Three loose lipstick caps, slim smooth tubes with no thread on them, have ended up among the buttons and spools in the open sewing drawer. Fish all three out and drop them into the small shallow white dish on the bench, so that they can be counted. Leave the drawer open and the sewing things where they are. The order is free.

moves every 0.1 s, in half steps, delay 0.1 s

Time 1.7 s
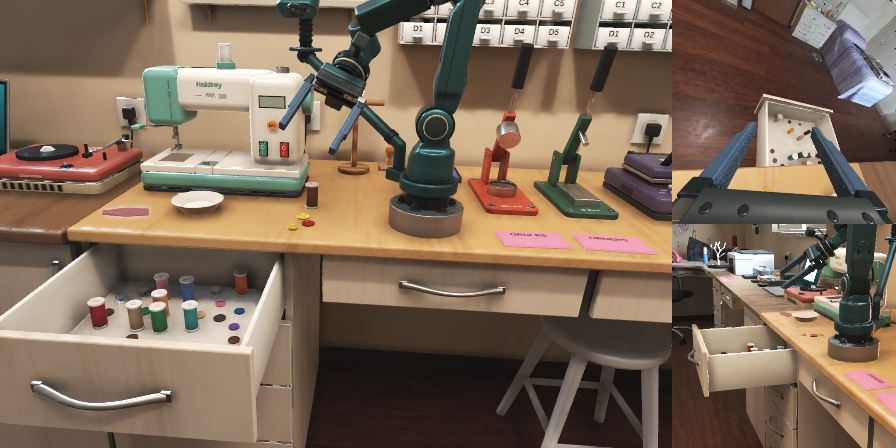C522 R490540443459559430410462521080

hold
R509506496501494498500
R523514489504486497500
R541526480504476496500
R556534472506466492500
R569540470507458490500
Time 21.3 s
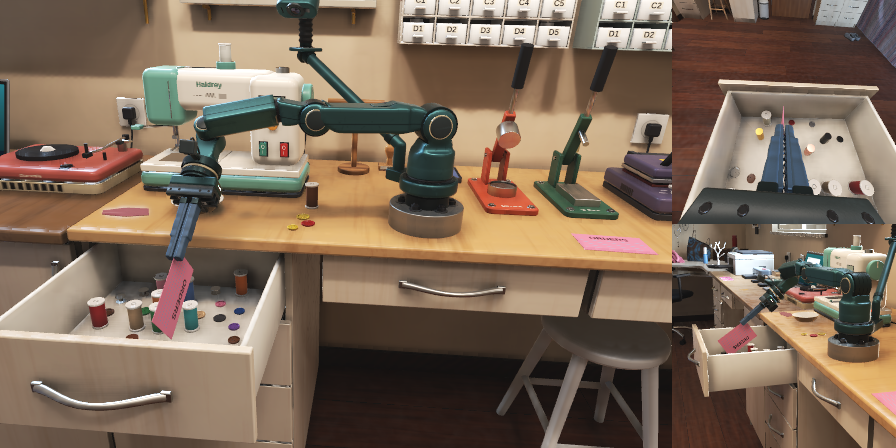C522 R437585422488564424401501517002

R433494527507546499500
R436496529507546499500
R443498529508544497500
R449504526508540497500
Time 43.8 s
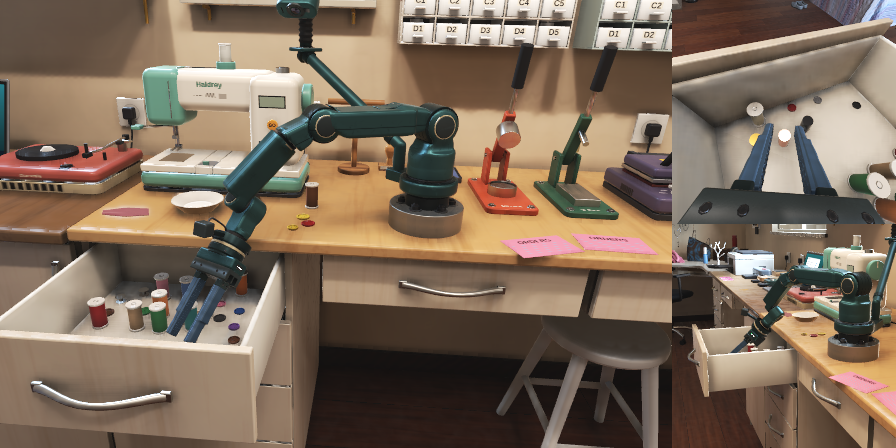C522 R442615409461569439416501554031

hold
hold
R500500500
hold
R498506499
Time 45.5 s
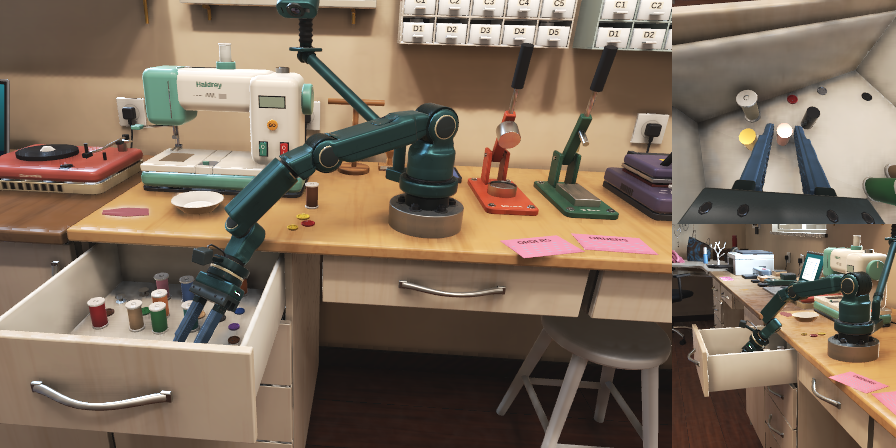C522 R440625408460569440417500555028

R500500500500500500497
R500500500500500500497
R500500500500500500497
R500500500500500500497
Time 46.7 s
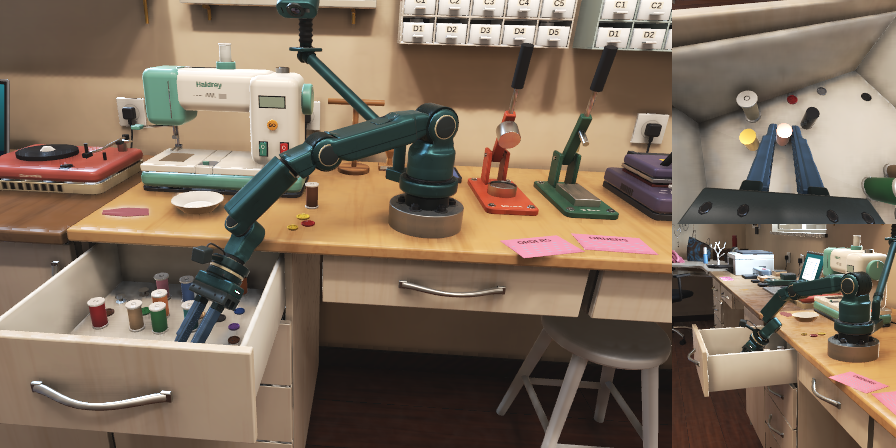C522 R440624408460569440416500555021

R486396538501508498500
R477384555501516498500
R473384572501524498500
R469390585498530499500
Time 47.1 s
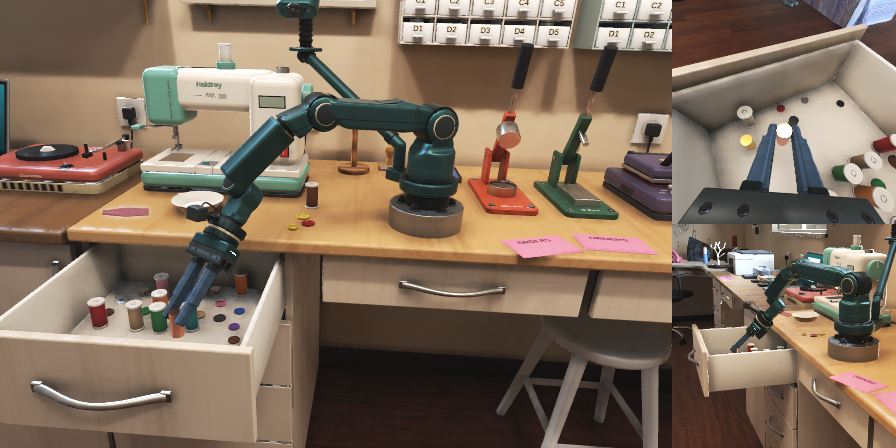C522 R438607415458570443420500560021

R468396596497534501500
R469404607497538501500
R471410615497540501500
R475416622498542499500
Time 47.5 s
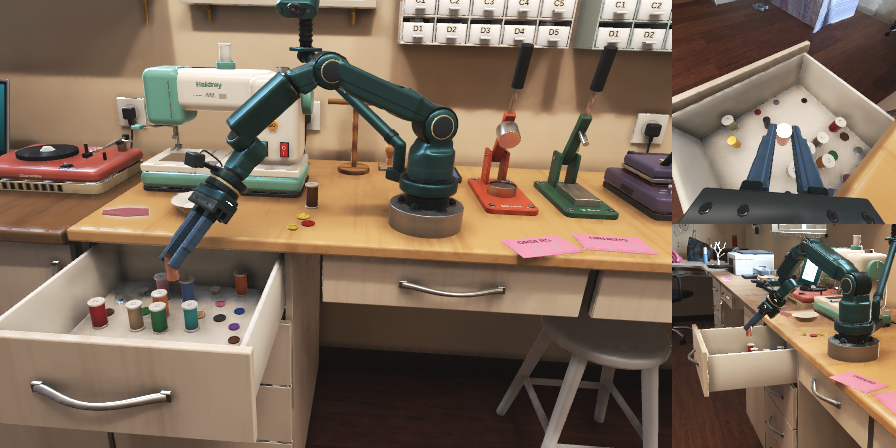C522 R433589431447569451433501574021

R477422627498544499500
R481430631498544499500
R486436636500544500500
R490444640502544501500
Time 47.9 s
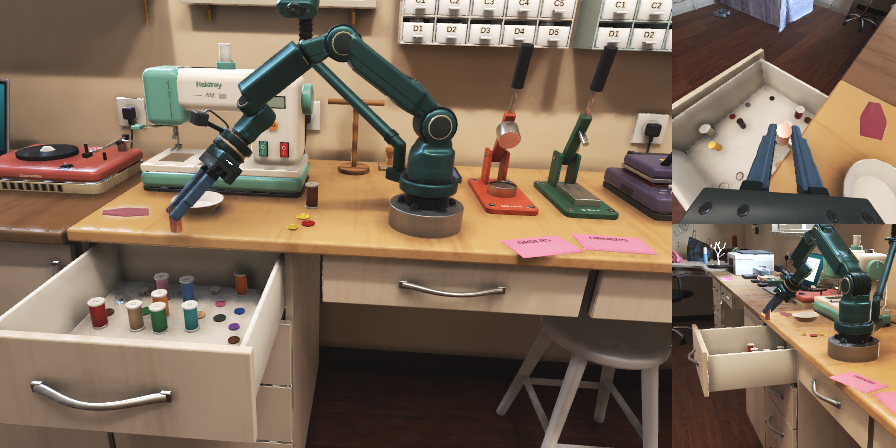C522 R429576452437569464453503588021

R492452641503544499500
R493468635504540500500
R495486621504536502500
R497508590504528502500
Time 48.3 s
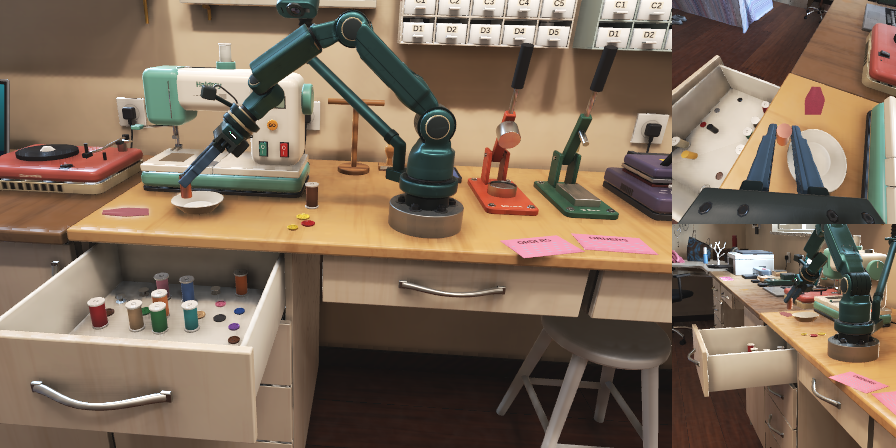C522 R428569474431569481475501597021

R500524558502518501500
R501526530
hold
hold
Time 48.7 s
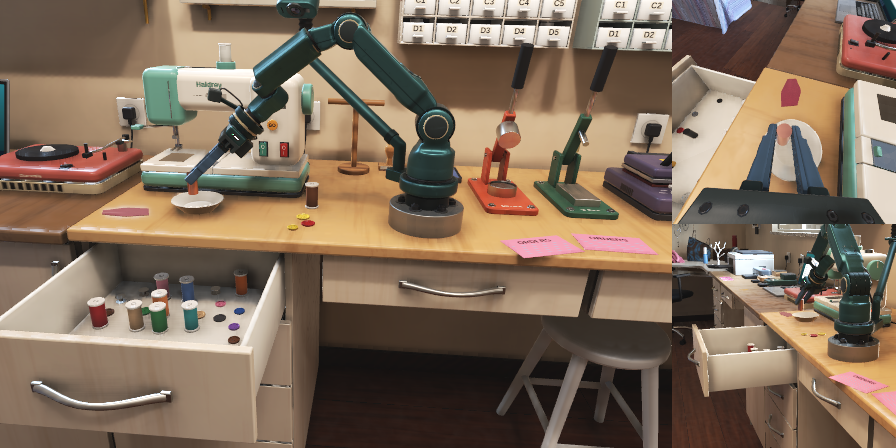C522 R428572484429569489485500599021

hold
hold
R499516497
R498530495
R498538495
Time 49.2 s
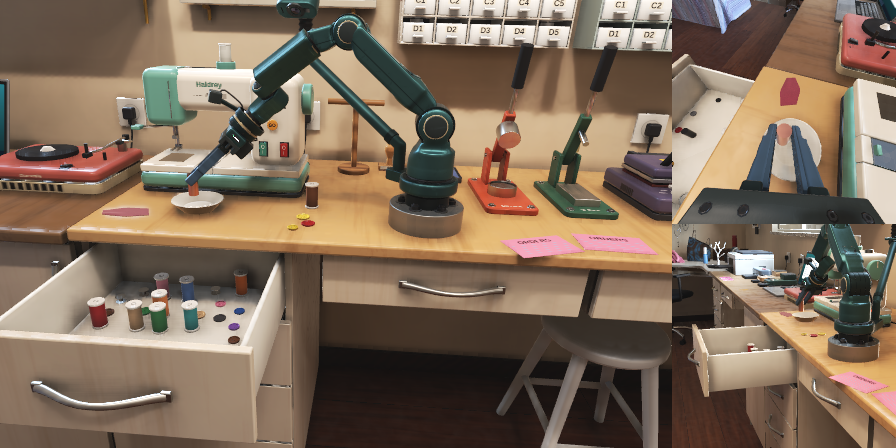C522 R428572484429569489485500599021

R499536497
R500526500
R500518500500500500507
R500510500
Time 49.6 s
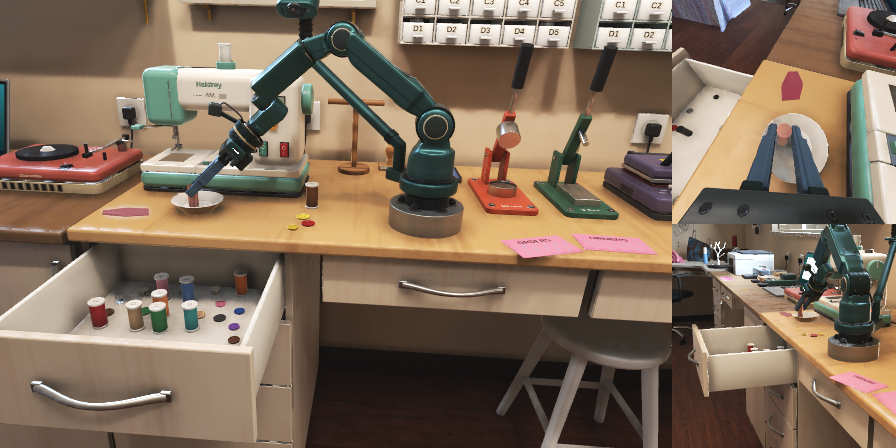C522 R427578484429569489485500599021

hold
hold
hold
hold
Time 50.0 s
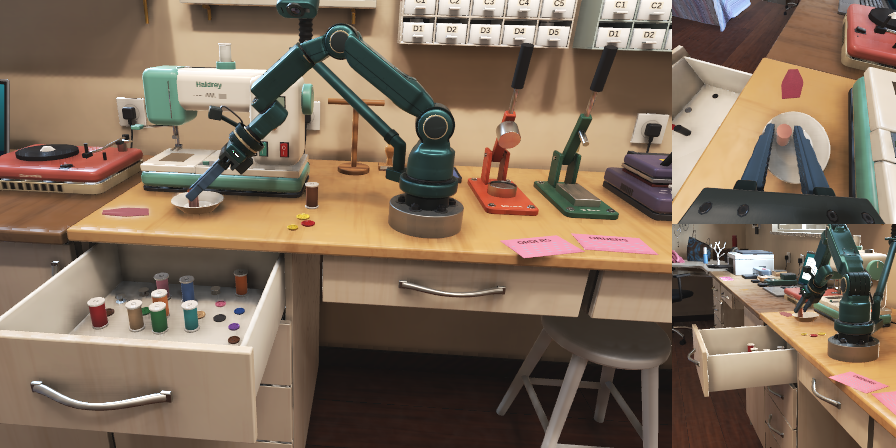C522 R427580484428569489485500599028

R505478498
R510452494500498500500
R510420476499492502500
R509404455496486503500
R505404424496478504500
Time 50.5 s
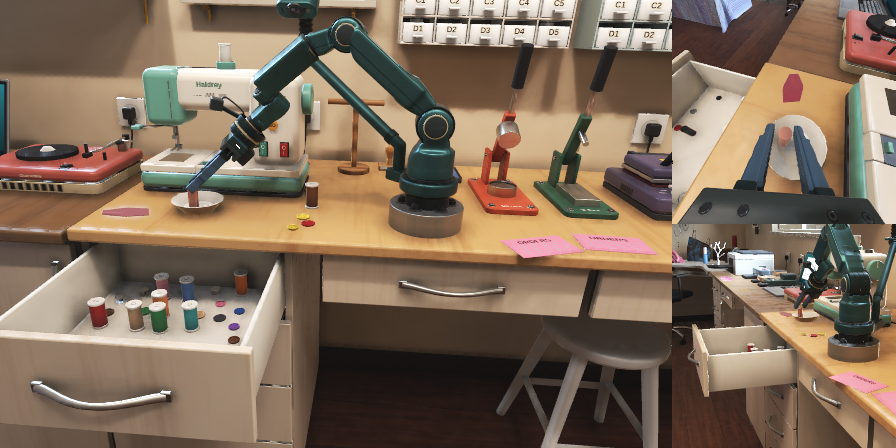C522 R429573483429569488484500599028

R503418396494472504500
R496442373494468504500
R493464362494466504503
R488492358494466504500
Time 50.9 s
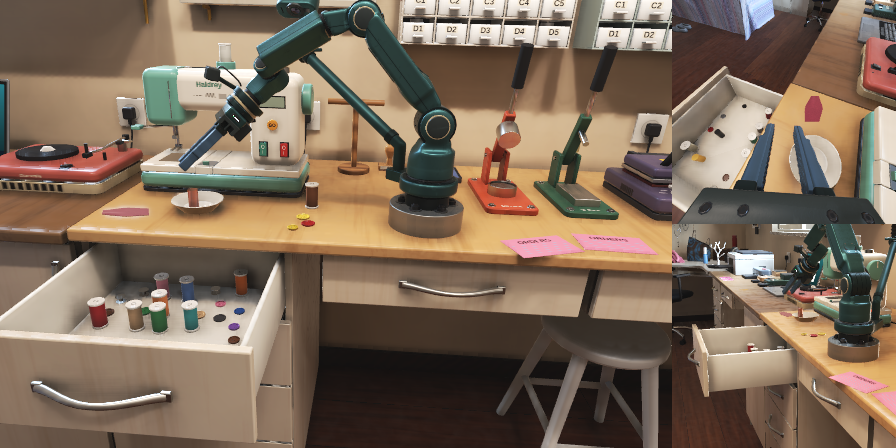C522 R429559468430567476470503595028

R486516359495468502500
R484544367496472500500
R481564377497478501500
R485584387500482500500
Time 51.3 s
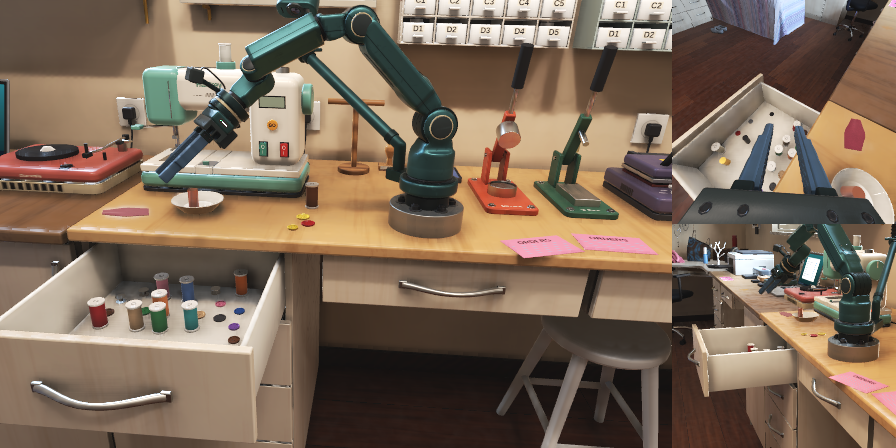C522 R427560444435565462453505588031

R488598398502488501500
R494608410503490499500
R496616418503492499500
R502620425505492498500
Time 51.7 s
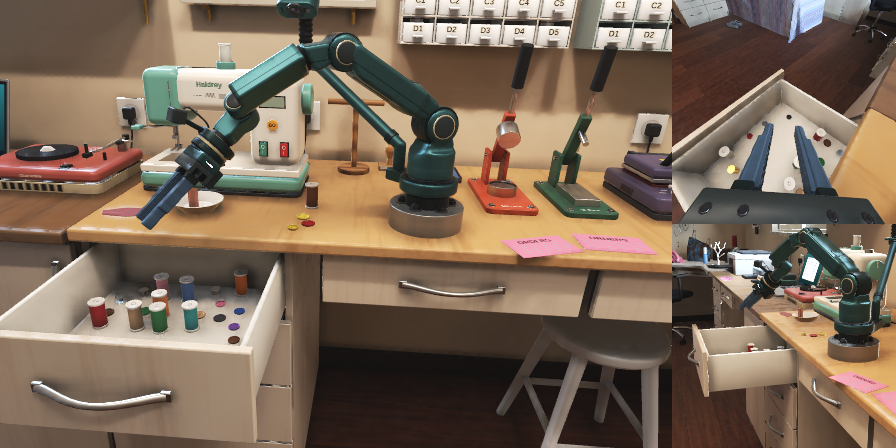C522 R425575426438566457446504584031

R507626432505494498500
R511628443506496501500
R513626451504496500500
R513616464504496502500
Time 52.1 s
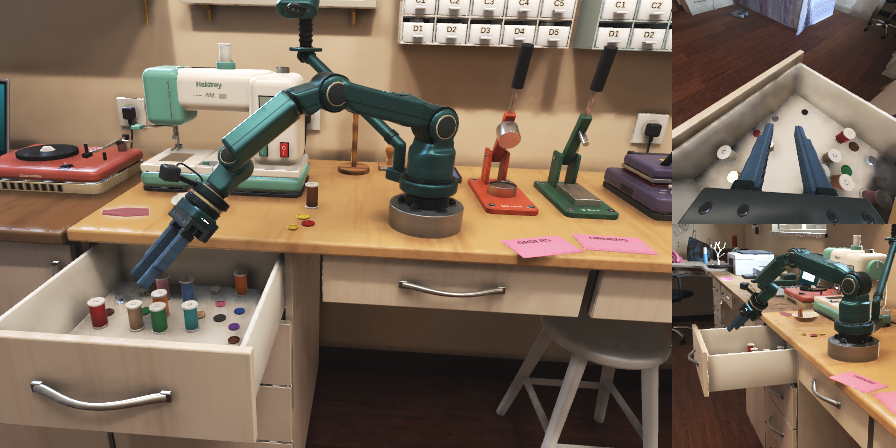C522 R426595414441568456442502582031

R513602475
R510582485
R506560492
R504536497
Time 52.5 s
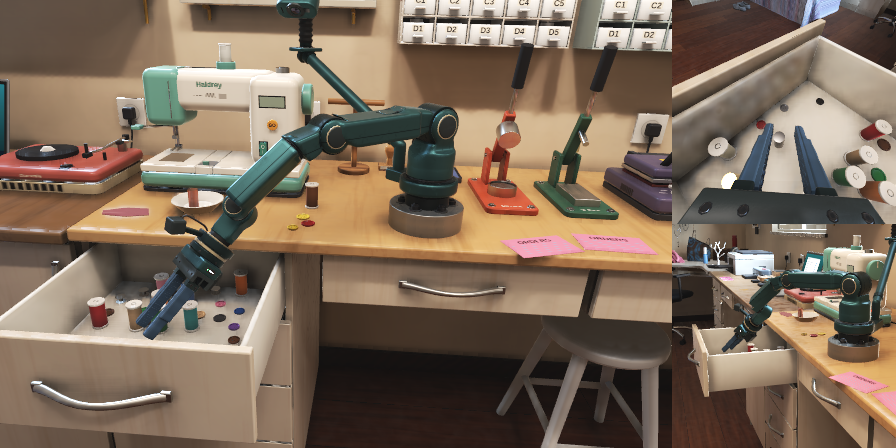C522 R428613409441568456441500581031

hold
hold
hold
hold
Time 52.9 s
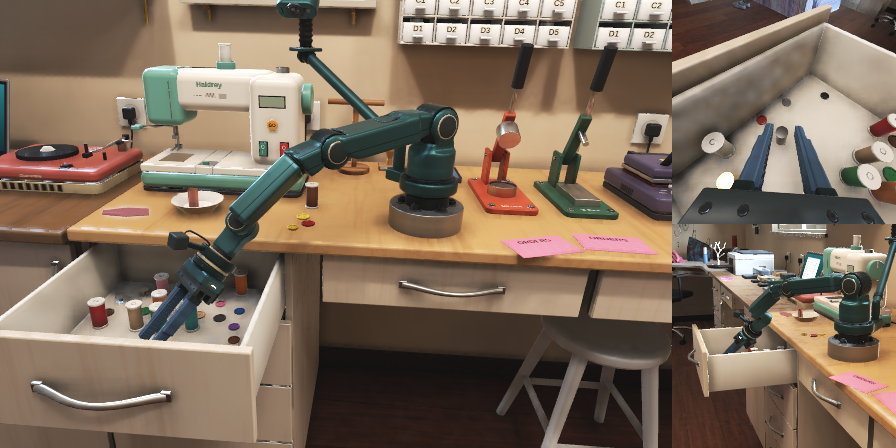C522 R428618409441568456441500581031

R497512496500498500500
R496524491499496502500
R494532490498496504500
R493534492497498505500
R494528495497500505500
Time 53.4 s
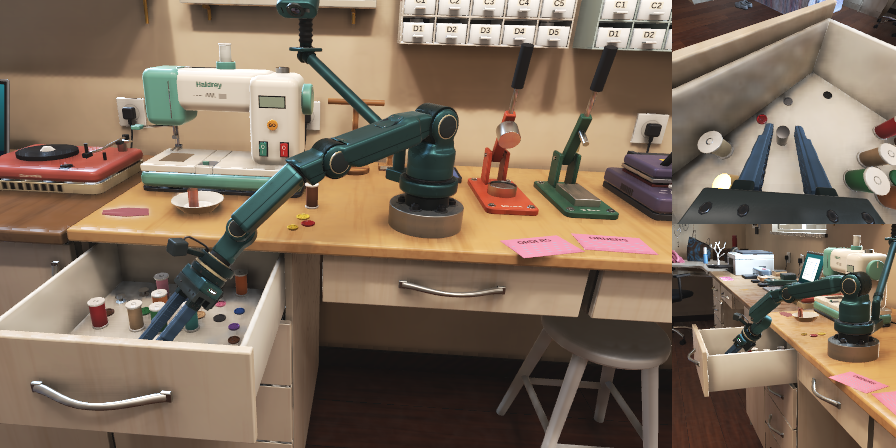C522 R428621408441567455440500580031

R497522496497502505500
R498514499
hold
R500502500
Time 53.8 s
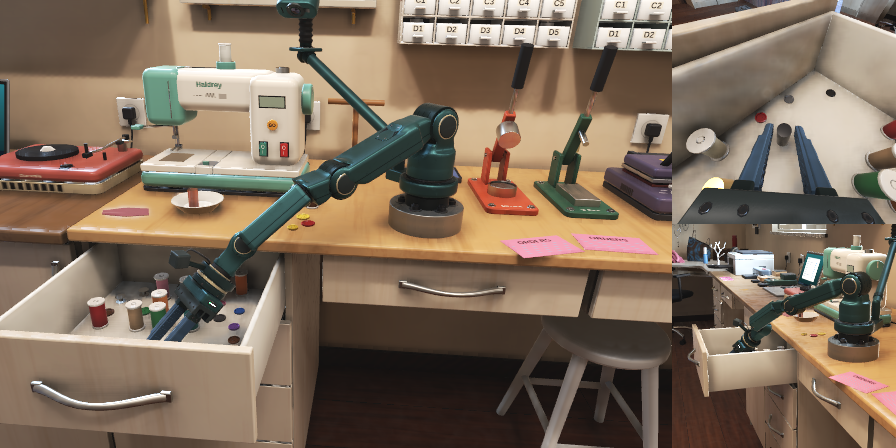C522 R427625407439565454440500580031

R500500500499500502497
hold
hold
hold
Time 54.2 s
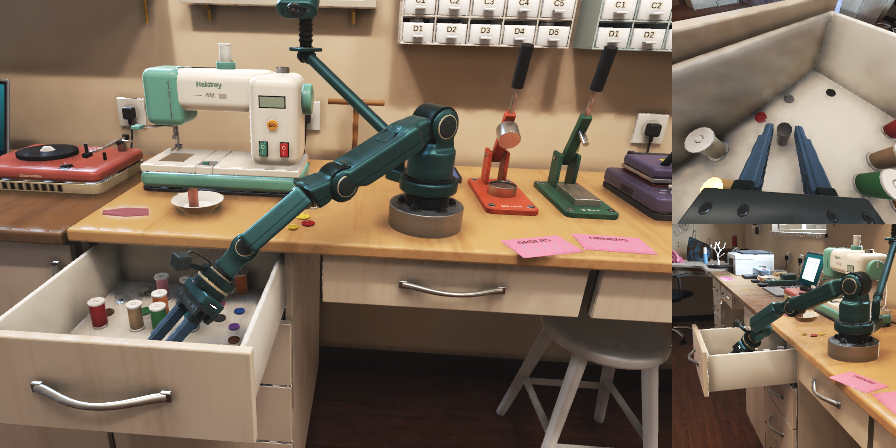C522 R427625407439564454440500580031

hold
hold
R500500500500500500497
hold
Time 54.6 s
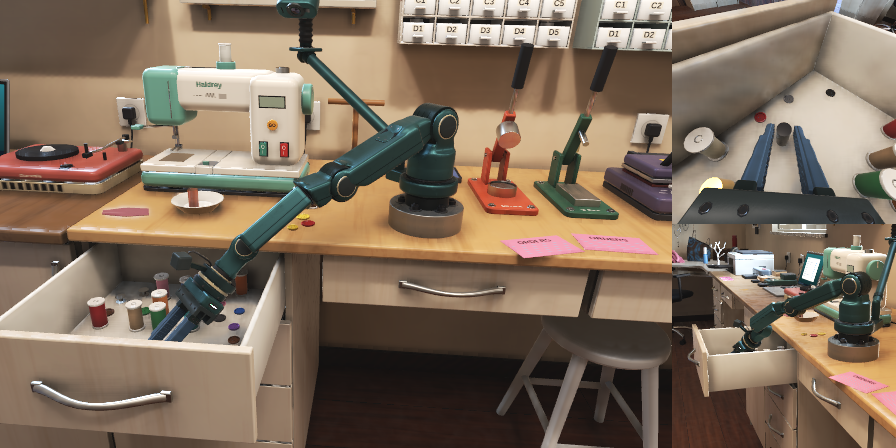C522 R427625407439564454440500580028

R500500500500500500497
hold
R500500500500500500497
hold
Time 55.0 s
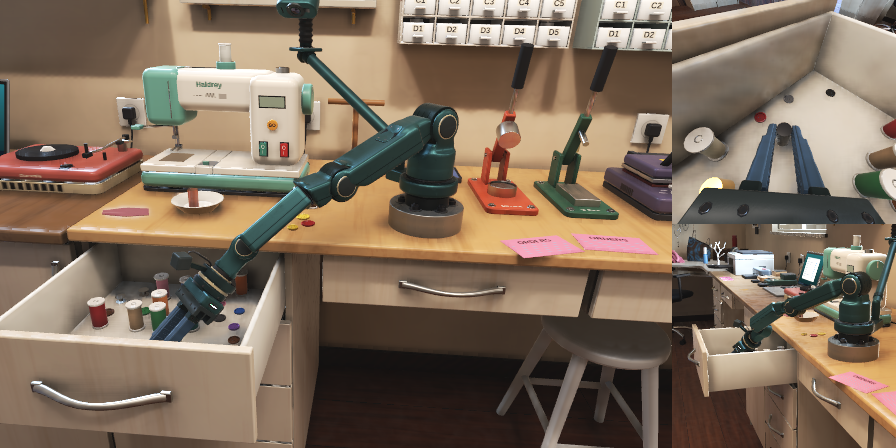C522 R427625407439564454440500580022

R500500500500500500497
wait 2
R500488500502498496500
R499472502504498493500
R496442509506498492500
